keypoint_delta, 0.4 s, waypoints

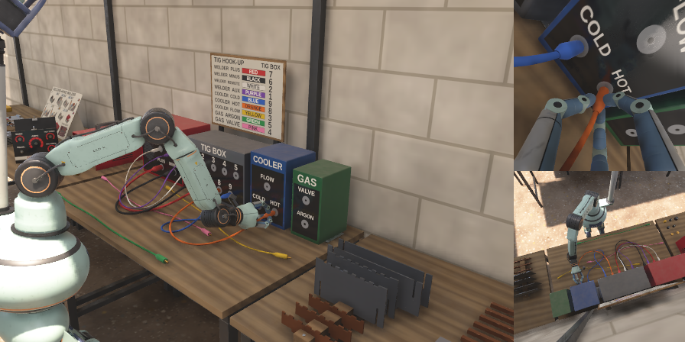R 41 721 1581, 68 29 68, 71 -48 -51, 13, tips 0 -14 146, 12 8 145, -12 7 146. Base. Camera 782, 0 33 94, 100 -1 0

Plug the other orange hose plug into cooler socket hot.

R513500513482513511515491488t500533476i463478464m539477461 B500500500
